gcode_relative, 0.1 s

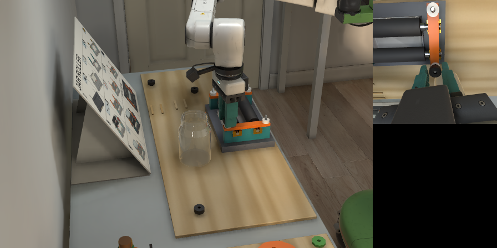R 704 168 95, 0 0 -100, -23 97 0, 29. Base. Camera 884 1283 796, -6 -84 -54, -100 8 -3

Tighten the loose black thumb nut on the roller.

G91 G1 X0.3 Y0.0 Z-0.3 A0.0 B0.0 C12.0 S28.6
